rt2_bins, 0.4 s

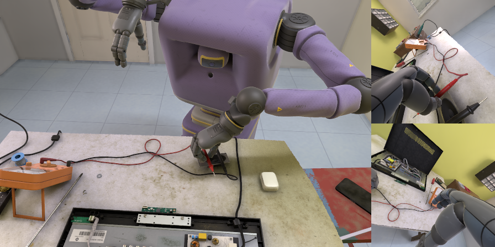R 526 -107 271, 0 0 -100, 100 0 0, 83, tips 17 -11 104, 26 92 107, 7 92 107. L 582 152 51, 0 0 -100, -67 74 0, 6, tips 17 -27 106, 26 -49 107, 7 -49 107. Camera 1064 341 610, -67 -35 -65, -47 88 0

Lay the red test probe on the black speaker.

0 128 128 128 128 128 128 0 128 128 128 128 128 128 128 128 128 127 131 126 128 128 117 255 128 128 128 128 128 128 128 128 128
